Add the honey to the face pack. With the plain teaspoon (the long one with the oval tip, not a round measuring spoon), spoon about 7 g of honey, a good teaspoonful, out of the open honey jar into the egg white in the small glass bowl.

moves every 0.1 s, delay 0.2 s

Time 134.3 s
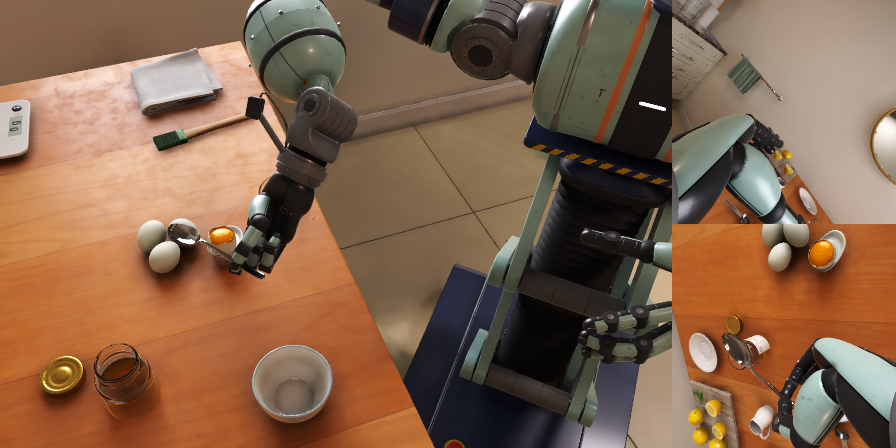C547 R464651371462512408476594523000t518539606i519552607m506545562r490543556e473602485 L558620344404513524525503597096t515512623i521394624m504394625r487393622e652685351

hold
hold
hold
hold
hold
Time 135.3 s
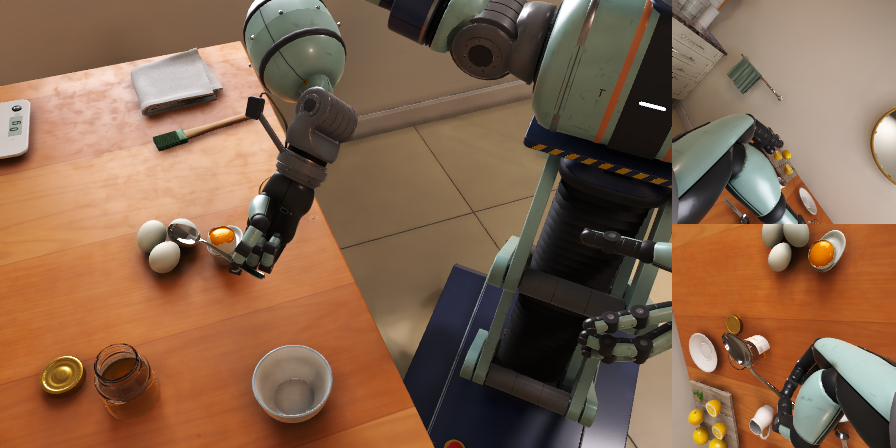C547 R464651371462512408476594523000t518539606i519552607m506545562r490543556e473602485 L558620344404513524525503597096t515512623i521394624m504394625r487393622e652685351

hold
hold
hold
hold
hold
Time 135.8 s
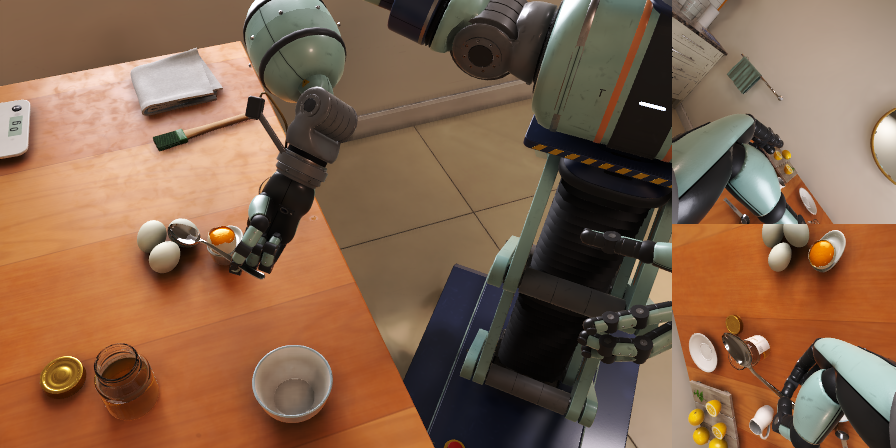C547 R464651371462512408476594523000t518539606i519552607m506545562r490543556e473602485 L558620344404513524525503597096t515512623i521394624m504394625r487393622e652685351

hold
hold
hold
hold
hold
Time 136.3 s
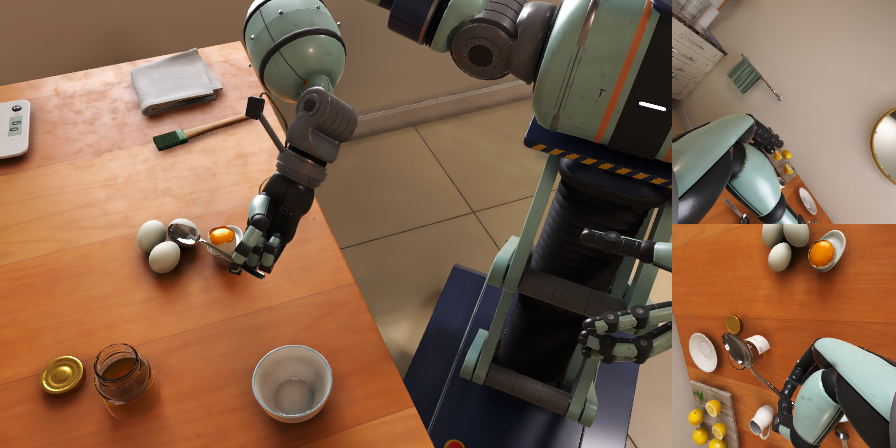C547 R464651371462512408476594523000t518539606i519552607m506545562r490543556e473602485 L558620344404513524525503597096t515512623i521394624m504394625r487393622e652685351

hold
hold
hold
hold
hold
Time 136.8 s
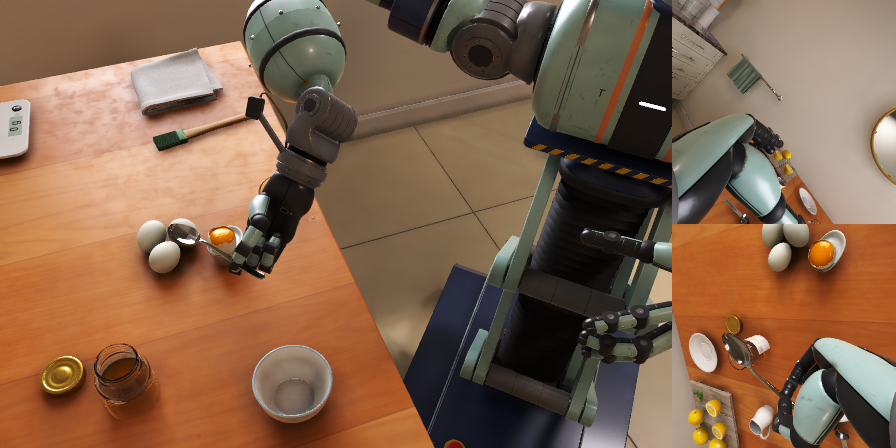C547 R464651371462512408476594523000t518539606i519552607m506545562r490543556e473602485 L558620344404513524525503597096t515512623i521394624m504394625r487393622e652685351

hold
hold
hold
hold
hold
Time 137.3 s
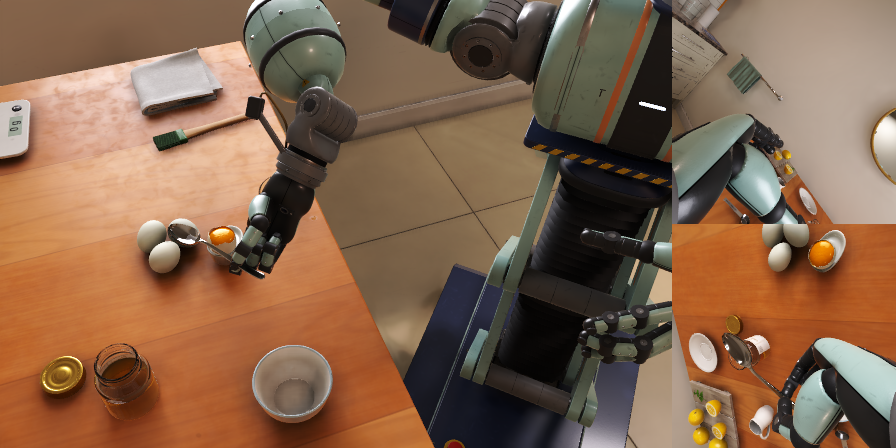C547 R464651371462512408476594523000t518539606i519552607m506545562r490543556e473602485 L558620344404513524525503597096t515512623i521394624m504394625r487393622e652685351

hold
hold
hold
hold
hold
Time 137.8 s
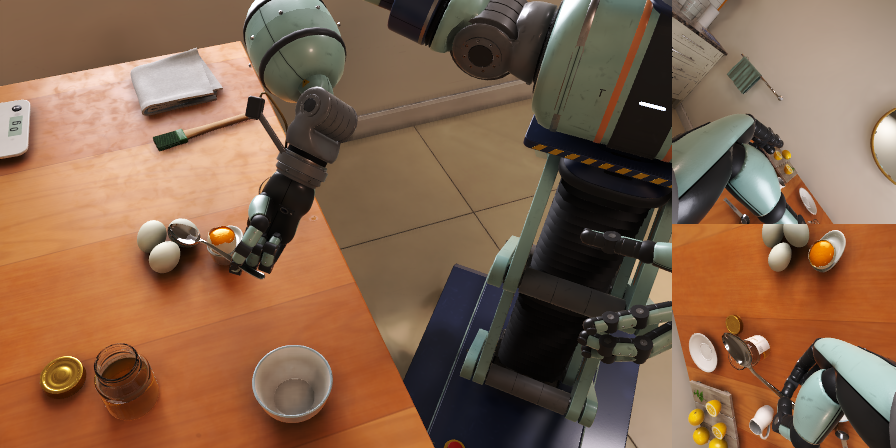C547 R464651371462512408476594523000t518539606i519552607m506545562r490543556e473602485 L558620344404513524525503597096t515512623i521394624m504394625r487393622e652685351

hold
hold
hold
hold
hold
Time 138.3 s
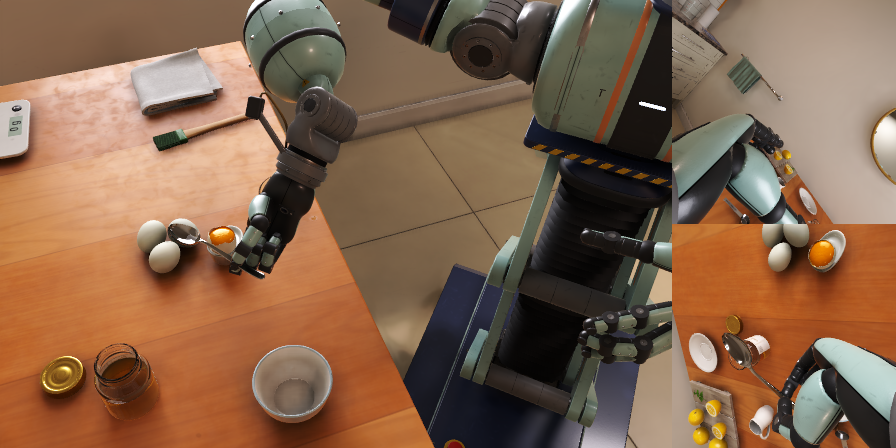C547 R464651371462512408476594523000t518539606i519552607m506545562r490543556e473602485 L558620344404513524525503597096t515512623i521394624m504394625r487393622e652685351

hold
hold
hold
hold
hold
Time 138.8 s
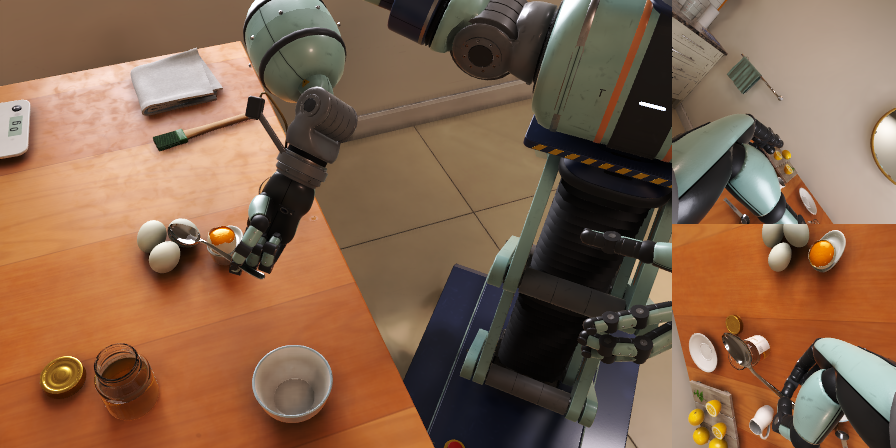C547 R464651371462512408476594523000t518539606i519552607m506545562r490543556e473602485 L558620344404513524525503597096t515512623i521394624m504394625r487393622e652685351

hold
hold
hold
hold
hold
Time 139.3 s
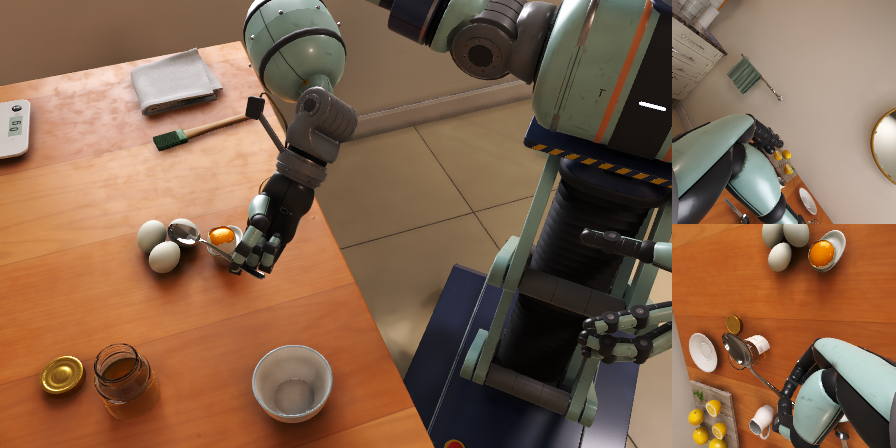C547 R464651371462512408476594523000t518539606i519552607m506545562r490543556e473602485 L558620344404513524525503597096t515512623i521394624m504394625r487393622e652685351

hold
hold
hold
hold
hold
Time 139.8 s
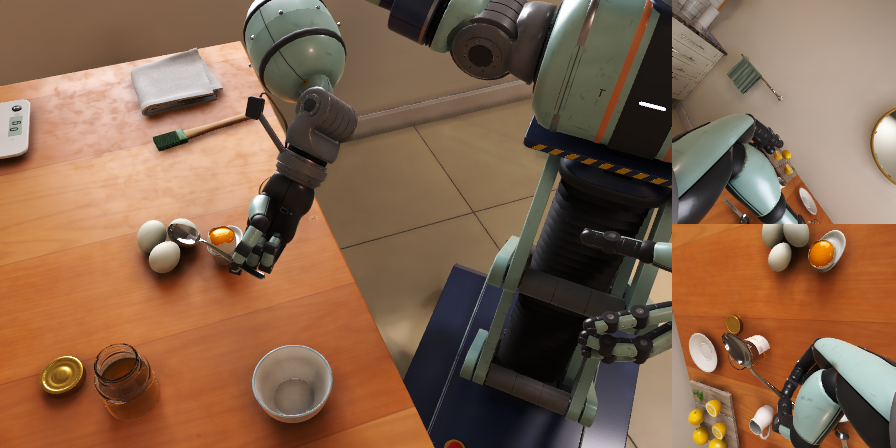C547 R464651371462512408476594523000t518539606i519552607m506545562r490543556e473602485 L558620344404513524525503597096t515512623i521394624m504394625r487393622e652685351

hold
hold
hold
hold
hold
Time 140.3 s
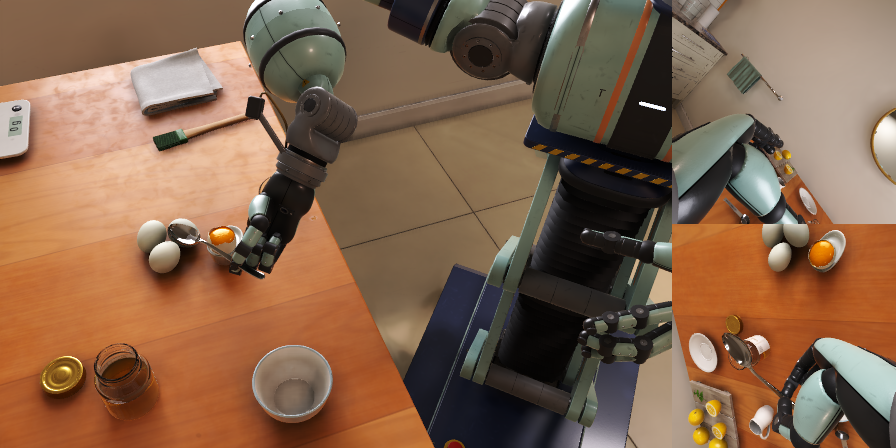C547 R464651371462512408476594523000t518539606i519552607m506545562r490543556e473602485 L558620344404513524525503597096t515512623i521394624m504394625r487393622e652685351

hold
hold
hold
hold
hold
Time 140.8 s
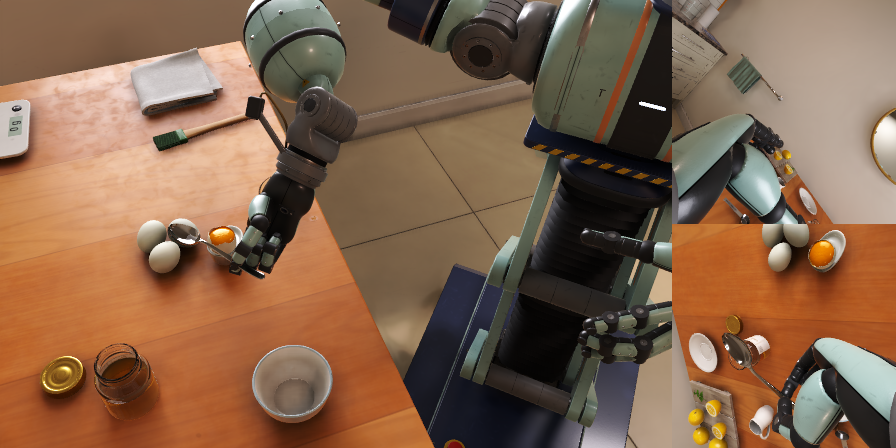C547 R464651371462512408476594523000t518539606i519552607m506545562r490543556e473602485 L558620344404513524525503597096t515512623i521394624m504394625r487393622e652685351

hold
hold
hold
hold
hold
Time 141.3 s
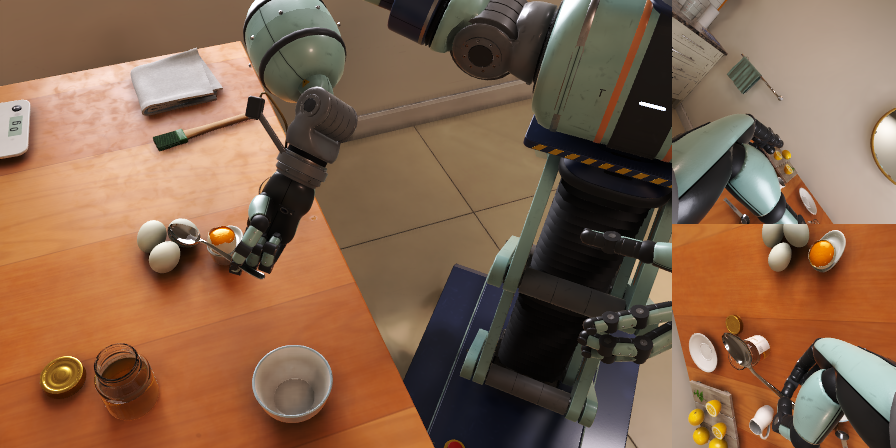C547 R464651371462512408476594523000t518539606i519552607m506545562r490543556e473602485 L558620344404513524525503597096t515512623i521394624m504394625r487393622e652685351

hold
hold
hold
hold
hold
